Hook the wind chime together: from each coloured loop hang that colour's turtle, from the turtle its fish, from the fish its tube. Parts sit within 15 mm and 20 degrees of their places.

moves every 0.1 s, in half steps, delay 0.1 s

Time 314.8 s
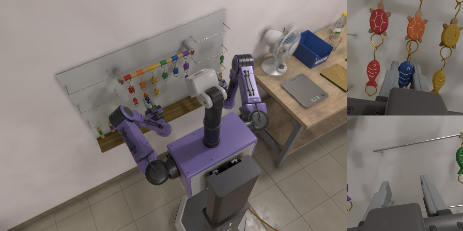C554 R536790536456474586589500545052e567721479 L439781488456474586589500545023e424725412

R598510549 L622504559e572540545
R590508545 L618504558
R579508541 L605504551
R564506533 L589502543
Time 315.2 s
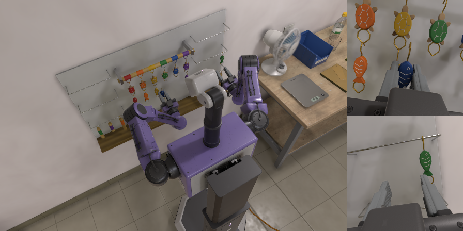C554 R553791545456474586589500545052e574723480 L461782499456474586589500546023e437732421

R548504525 L565502531
R531502515 L544502522
R517500508 L522500511
hold
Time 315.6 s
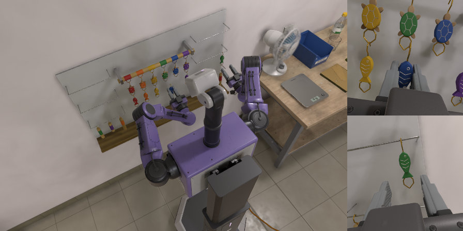C554 R561792549456474586589500545052e577726480 L472783504456474586589500545023e446737424

hold
hold
L500500500
L502500500
R496492507 L509500506
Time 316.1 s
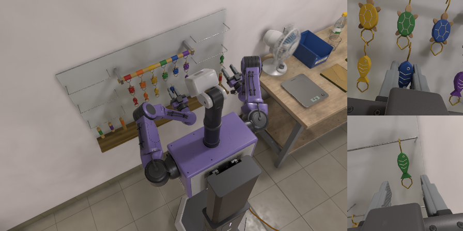C554 R562792549456474586589500545052e577726480 L473783505457474586589500545023e447738424

R490484518 L520500513
R481472537 L540500523e525528508
R474464550 L554500535e525546508
R471462557e493486496 L553500545e523556505
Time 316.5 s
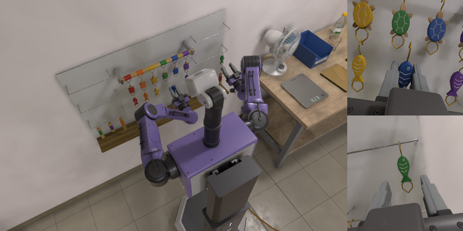C554 R560790552456474586589500545052e577724480 L476783507456474586589500545023e449739425

R471466555 L539500552e518552502
R475474546 L517500551
R481480537498502502480 L498500545
R489488520 L485500538
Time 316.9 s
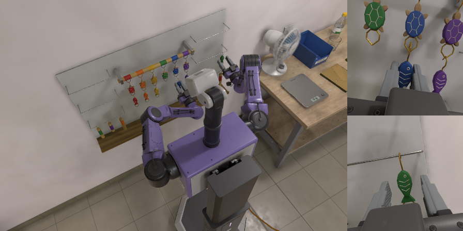C554 R555784562456474586589500545052e575722479 L483783515456474586589500545023e453749426

R494494509500500500481 L482502533
L486506526
R500500500 L492512517
L496518507
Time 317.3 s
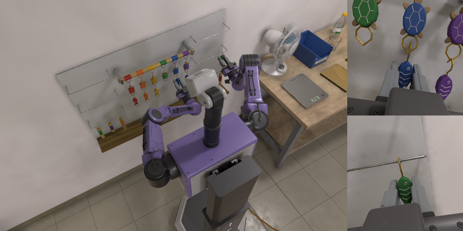C554 R554783565457474586589500545023e575722479 L481783522457474586589500545023e454752426

L499518504
R500492498 L498514502
R503486497 L500508500500500500529
R505480489
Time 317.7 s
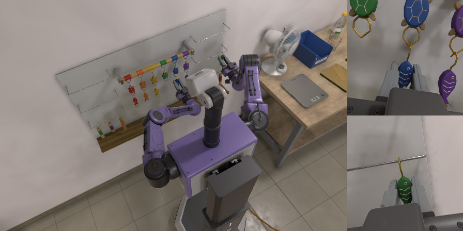C554 R554782565457474586589500545023e575722479 L480786523457474586589500545023e455754426

R509482479 L501500496
R516488467 L505500489
R520494455 L509500477
R521498443 L518500459e486498499
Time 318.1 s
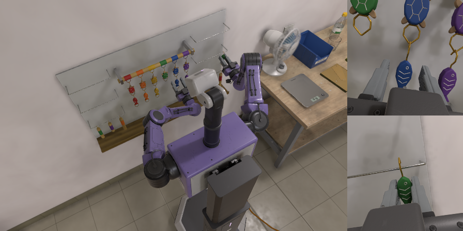C554 R555779562457474586589500545023e576718478 L481787522457474586589500545052e455754426

R512500437 L521502445e480498497
R492500437 L506508436e472492496
R469502438 L482518436
R443502444 L448530441
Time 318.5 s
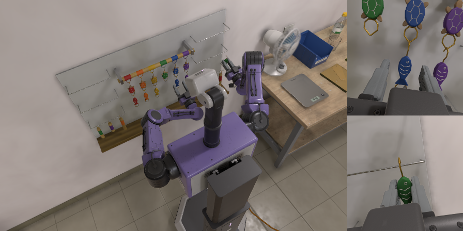C554 R558780551457474587590500545023e577714476 L484787514457474587589500545052e452753425

R424504448 L418542446
R411504451 L399550448e440496486
R406504452 L391552446e433500480
R406504452 L389554446
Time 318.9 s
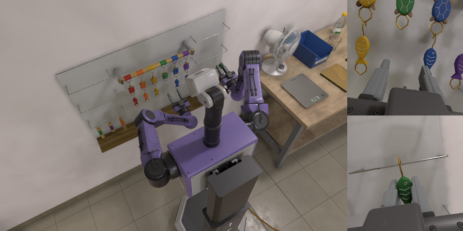C554 R546780542457474586590500545023e572712476 L472794504457474587590500545052e444750424

R406502452 L389552446
R406504452 L391554446
R406504452 L389554446
R404504451 L389554446e447516471
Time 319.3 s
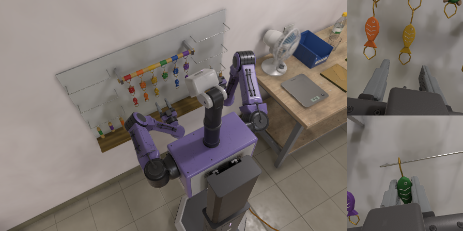C554 R530781533457474586590500544023e565712475 L453803494457474587590500544052e433751420

R404504451 L389554446e444518467
R404504451 L391554446
R406504452 L391552446
R406504452 L391552446
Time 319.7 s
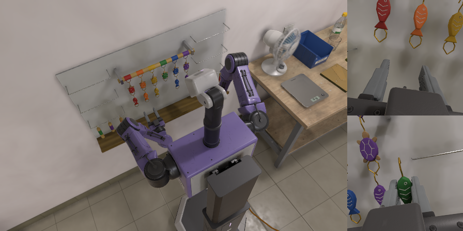C554 R513781525457474586589500545023e556714474 L433813485457474586589500545052e423753415

R408504454e452516493 L391552446
R412504455e457518492 L393552447
R419502459 L395552447
R430502464 L408546452
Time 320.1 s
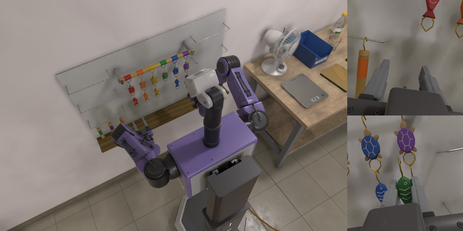C554 R497782517457474587590500544023e547717473 L414822475457474586589500545052e416757409

R443502471 L421538459
R460502478 L443528471
R474502486 L461520481
R487500493 L479510491
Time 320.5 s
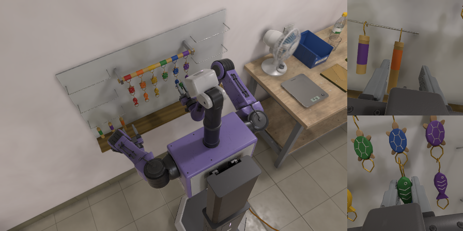C554 R485783511457474586589500545023e541720471 L399829468457474586589500545052e412762404

hold
hold
hold
hold
R500498500
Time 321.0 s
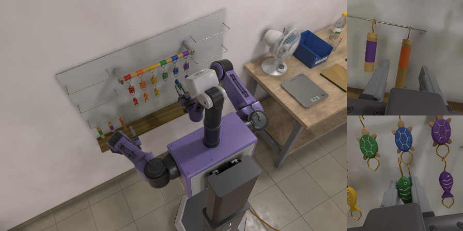C554 R484783510457474586589500545023e540720471 L397830467457474586589500545052e412763403

Re510502502 Le493500494
R500498500e514504501 L500498500e491500496
Re518506500 Le489500495
Re519506498 Le490500498
R500498500e521508497 Le488500497
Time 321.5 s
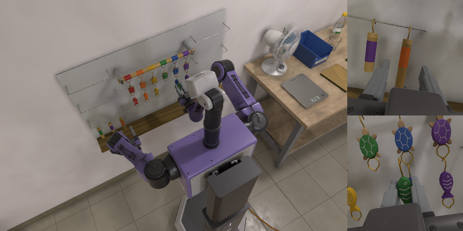C554 R484783510457474586589500545023e542721471 L397830467457474586589500545052e411763403

Re526510496 L500498500e489502495
Re530512495 Le487502495
Re532514493 Le487502493
Re534516493 Le488502491
